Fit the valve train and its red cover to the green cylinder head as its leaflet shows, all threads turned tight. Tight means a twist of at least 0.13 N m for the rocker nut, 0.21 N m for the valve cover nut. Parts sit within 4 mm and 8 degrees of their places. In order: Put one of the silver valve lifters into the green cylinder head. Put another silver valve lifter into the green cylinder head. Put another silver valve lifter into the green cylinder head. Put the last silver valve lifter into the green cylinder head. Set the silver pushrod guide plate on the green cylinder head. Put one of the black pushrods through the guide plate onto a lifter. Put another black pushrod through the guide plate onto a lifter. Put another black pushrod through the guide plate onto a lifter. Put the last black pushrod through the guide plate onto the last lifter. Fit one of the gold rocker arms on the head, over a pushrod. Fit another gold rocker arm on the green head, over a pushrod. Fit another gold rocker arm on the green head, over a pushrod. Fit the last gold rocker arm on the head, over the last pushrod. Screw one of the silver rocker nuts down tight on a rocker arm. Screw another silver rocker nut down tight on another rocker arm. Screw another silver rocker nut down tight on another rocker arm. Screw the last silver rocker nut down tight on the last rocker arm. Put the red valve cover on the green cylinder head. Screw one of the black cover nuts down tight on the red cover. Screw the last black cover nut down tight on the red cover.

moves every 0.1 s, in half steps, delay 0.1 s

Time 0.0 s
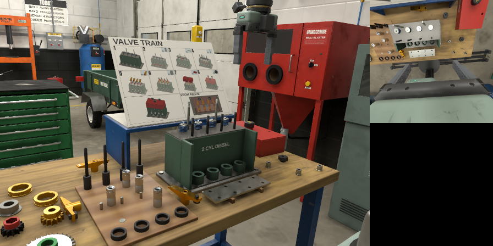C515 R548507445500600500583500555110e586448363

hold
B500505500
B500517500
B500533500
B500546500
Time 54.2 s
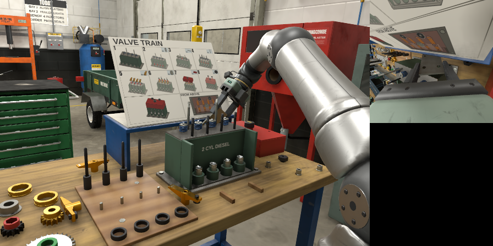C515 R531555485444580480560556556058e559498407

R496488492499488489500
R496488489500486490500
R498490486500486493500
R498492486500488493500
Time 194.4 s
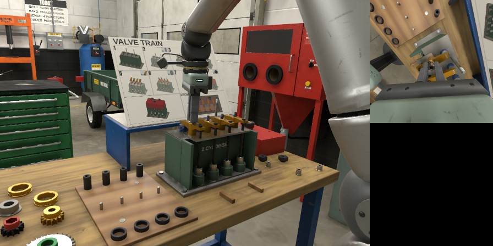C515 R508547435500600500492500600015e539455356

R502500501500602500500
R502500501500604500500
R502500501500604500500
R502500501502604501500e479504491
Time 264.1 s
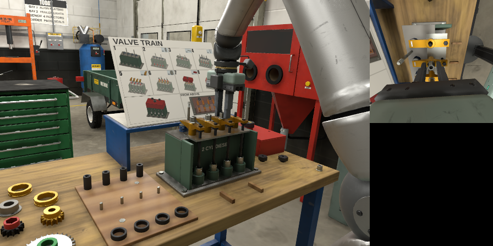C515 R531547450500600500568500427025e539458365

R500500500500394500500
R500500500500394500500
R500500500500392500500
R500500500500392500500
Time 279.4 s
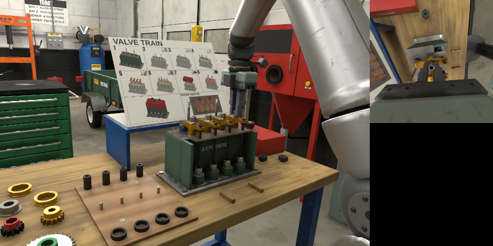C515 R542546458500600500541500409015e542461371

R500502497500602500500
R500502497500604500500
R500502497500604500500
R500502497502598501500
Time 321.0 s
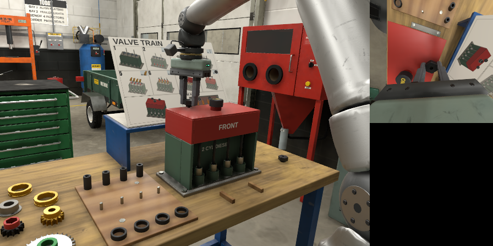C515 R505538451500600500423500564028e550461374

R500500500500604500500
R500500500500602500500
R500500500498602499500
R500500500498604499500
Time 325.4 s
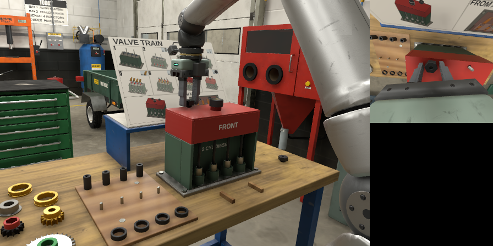C515 R506539451500600500564500577040e542461371

R500502500500396500500
R500500500500398500500
R500500500500398500500
R500500500500396500500
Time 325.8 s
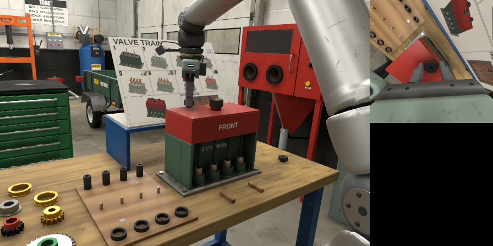C515 R505539451500600500490500599040e545461372

R501500498500398500500
R500500500500398500500
R500500500500396500500
R500500500500396500500
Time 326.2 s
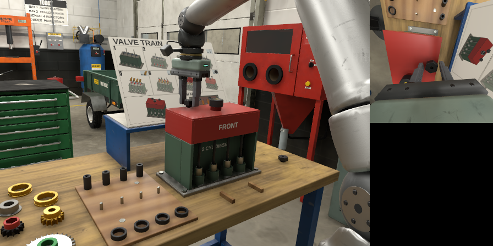C515 R505539451500600500422500562040e549461374

R500500500500404500500
R500500500500436500500
R500500500500470500500
hold
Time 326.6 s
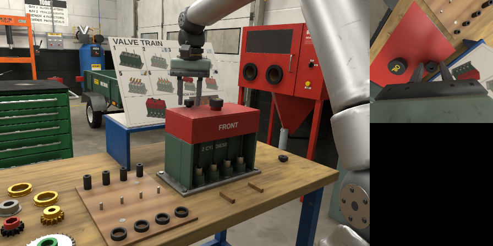C515 R505539451500600500400500508040e553462376

hold
R500500500500500500460
hold
hold
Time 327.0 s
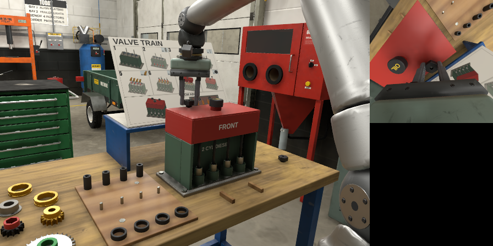C515 R505539451500600500400500505028e553462376

hold
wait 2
R500500500500544500500
R500500500500590500500
R500500500500602500500
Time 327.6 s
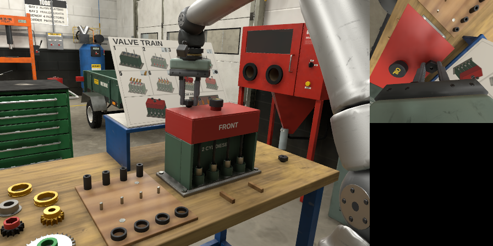C515 R505539451500600500404500529028e552462376

R500500500500602500500
R500500500500604500500
R500500500500604500500
R500500500500602500500
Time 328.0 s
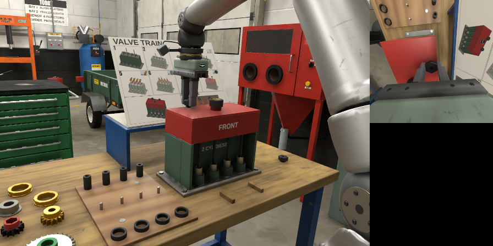C515 R505539451500600500454500589028e548461374

R500500500500604500500
R500500500500604500500
R500500500500602500500
R500500500500602500500
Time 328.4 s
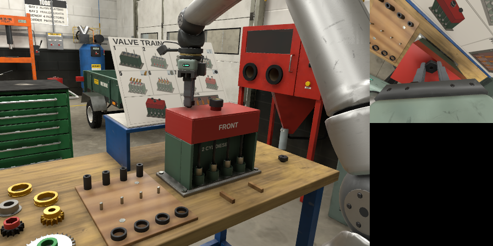C515 R505539451500600500531500595028e544461372

R502500501500604500500
R502500501500604500500
R500500500500604500500
R500500500500602500500
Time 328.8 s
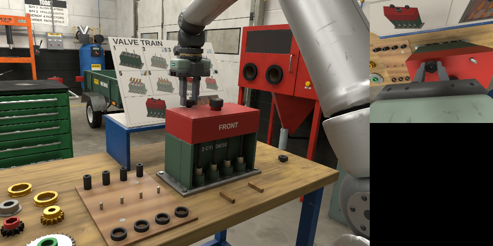C515 R505539451500600500590500544028e541461370

R500500500500602500500
R500500500500604500500
R500500500501604498500
R500500500501602498500
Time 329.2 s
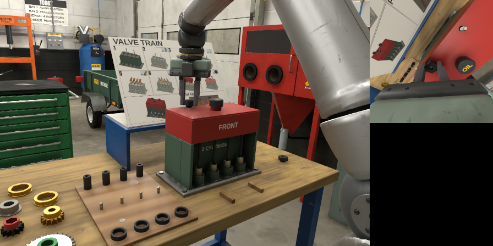C515 R505539451500600500594500466028e537461369

R500500500500602500500
R500500500500604500500
R500500500500604500500
R500500500500602500500
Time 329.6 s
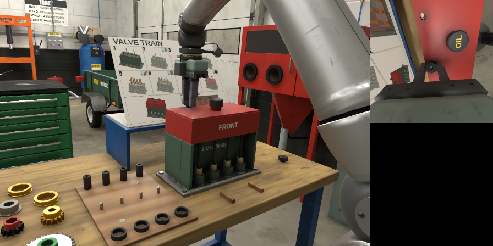C515 R506539451500600500542500409028e533462367

R500500500500602500500
R500500500500604500500e472506491
R500500500500598500500
R500500500500564500500
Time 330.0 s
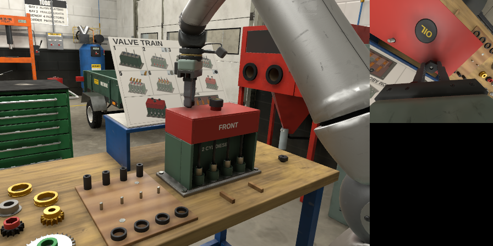C515 R506539451500600500465500406028e528463365

R500500500500528500511
R500500500500510500500
hold
hold
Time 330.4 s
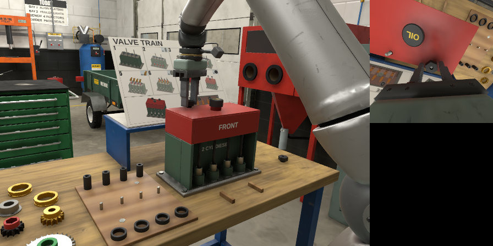C515 R506539451500600500445500416039e526463364

R500500500500492500500
R500500500500456500500
R500500500500416500500
R502500501500400500500
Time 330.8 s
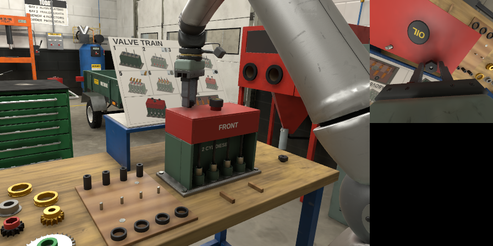C515 R506539451500600500466500406039e526463365

R502500501500398500500
R500500500500396500500
R500500500500396500500
R500500500500398500500
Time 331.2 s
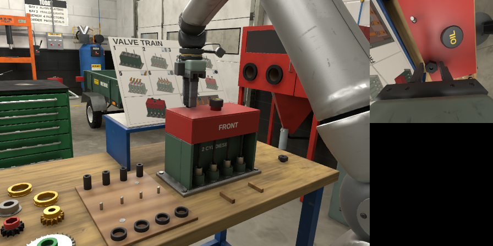C515 R506539451500600500544500410039e531462366

R499500502500398500500
R500500500500396500500
R500500500500398500500
R500500500500398500500
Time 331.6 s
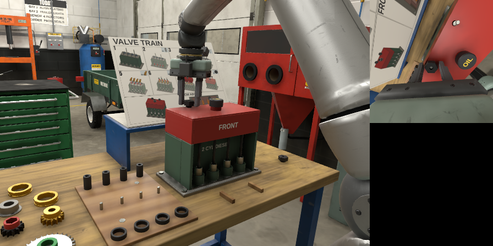C515 R506539451500600500595500469039e535461368

R498500499500396500500
R498500499498396499500
R500500500498398499500
R500500500500398500500
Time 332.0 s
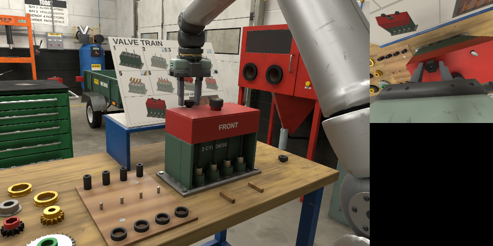C515 R505539451501600500589500546039e539461370

R500500500500396500500
R500500500500396500500
R500500500500398500500
R501498498500398500500
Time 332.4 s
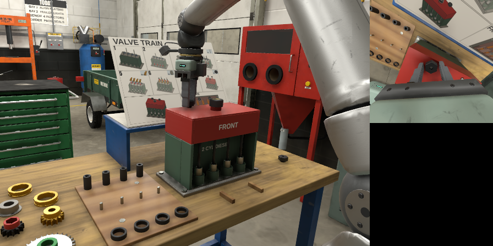C515 R505539451500600500529500596039e543461371

R500500500500398500500
R500502500500398500500
R500500500500396500500
R500500500500396500500
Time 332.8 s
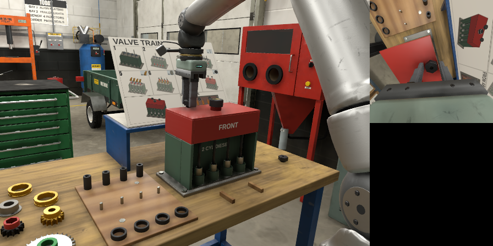C515 R505539451500600500452500588039e547461373

R500500500500398500500
R501500498500398500500
R500500500498404499500
R500500500500434500500
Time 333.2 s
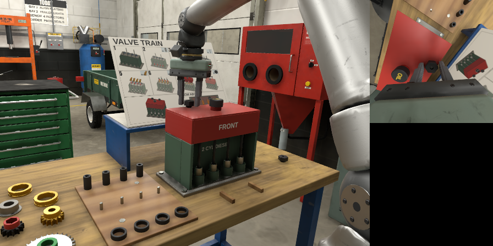C515 R506539451500600500404500528039e551461375

R500500500500470500500
R500500500500490500500
R499502502
hold
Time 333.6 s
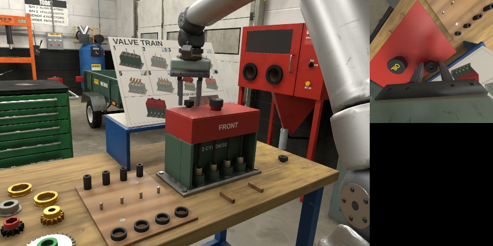C515 R505539451501600500400500505039e552462376

R500498500500502500460
R500500500
hold
hold
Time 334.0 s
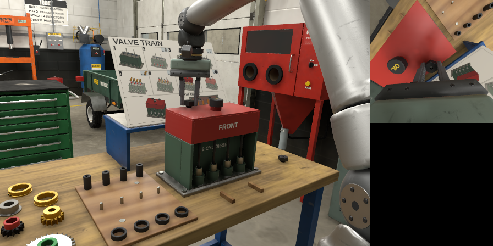C515 R505539451500600500400500506028e552462376

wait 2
R500500500500544500500
R500500500500588500500
R500500500500602500500
R500500500500602500500
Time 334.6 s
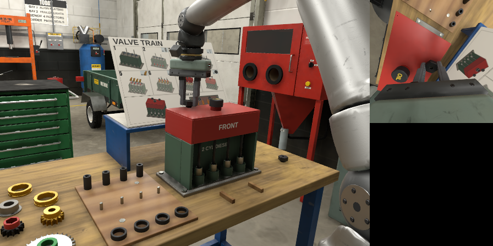C515 R505539451500600500412500547028e551462375

R500500500500602500500
R500500500500604500500
R500500500500604500500
R500500500500602500500
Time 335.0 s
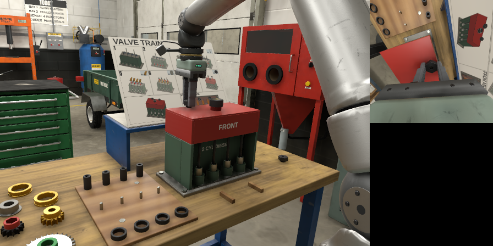C515 R505539451500600500472500596028e547461373

R500500500500602500500
R500500500500604500500
R500500500501604498500
R500500500501604498500
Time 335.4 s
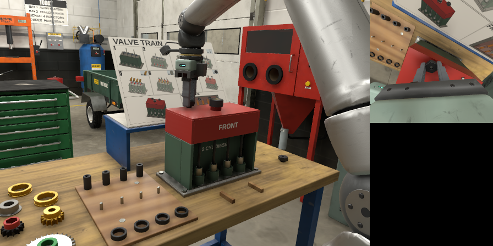C515 R505539451500600500549500587028e543461371

R500500500500602500500
R502500501500602500500
R502500501500604500500
R500500500500604500500
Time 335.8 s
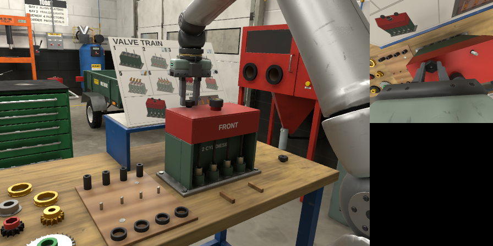C515 R505539451500600500597500526028e539461370

R500500500500604500500
R500500500500602500500
R502500501500602500500
R502500501500604500500
